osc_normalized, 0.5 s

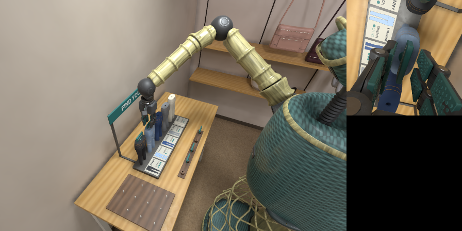R 749 -68 262, 0 0 -100, 100 -8 0, 32. Camera 413 579 963, 21 -71 -67, -95 -32 4

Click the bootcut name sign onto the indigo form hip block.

[-0.267, -0.273, 0.295, 0.000, 0.000, 0.000, 0.42]
